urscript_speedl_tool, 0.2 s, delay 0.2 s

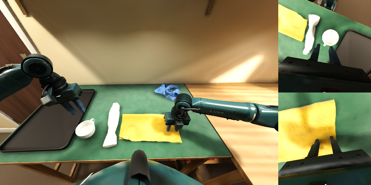R 184 496 277, 0 100 -1, 100 0 0, 36. L -265 327 268, 16 99 -1, -97 16 -16, 30. Base. Head 0 40. Camera 1310, 0 64 77, 100 0 0

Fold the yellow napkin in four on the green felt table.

speedl(in_tool([0.025, -0.001, -0.003, 0.00, 0.00, 0.00]), a=5) # right
rq_move(172) # right
speedl(in_tool([0.000, 0.000, 0.000, 0.00, 0.00, 0.00]), a=5) # left
rq_move(185) # left
set_base([0.000, 0.000, 0.00])
set_head([0.00, 0.00])
